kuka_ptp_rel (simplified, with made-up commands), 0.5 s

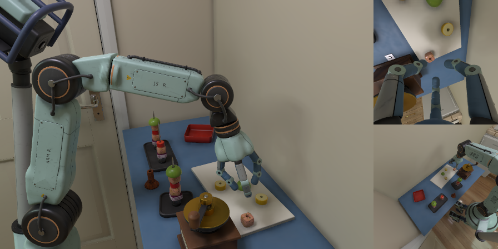R joints 33 -2 96 1 60 28, 407 -258 121, 17 -23 -96, 48 -83 29, 41, tips 0 -29 147, 25 14 147, -25 14 147. Torso joints 84. Base. Camera -15 -738 605, 43 79 -44, 86 -51 -5

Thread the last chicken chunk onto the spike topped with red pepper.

PTP_REL {A1 0.77, A2 1.39, A3 1.47, A4 -0.90, A5 -2.34, A6 1.70}
GRIP(41.3)
